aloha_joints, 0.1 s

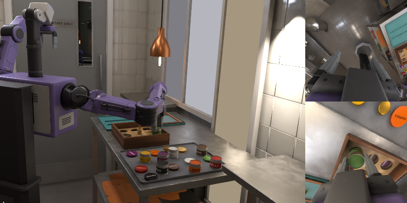R joints 155 97 30 110 45 119 -103, 411 -470 79, 0 0 -100, -98 20 0, 49. L joints 160 5 -5 51 51 -140 47, 499 309 472, 0 0 -100, 0 -100 0, 94. Torso joints 766. Base. Camera -972 -954 561, 91 34 -22, 36 -93 4
[2.800, 0.080, -0.079, 0.889, 0.895, -2.450, 0.829, 1.00, 2.697, 1.696, 0.531, 1.921, 0.781, 2.084, -1.792, 0.52, 0.766, 0.000, 0.000, 0.000]

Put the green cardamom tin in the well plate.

[2.800, 0.080, -0.079, 0.889, 0.895, -2.450, 0.828, 1.00, 2.695, 1.698, 0.520, 1.921, 0.785, 2.067, -1.783, 0.42, 0.766, 0.000, 0.000, 0.000]
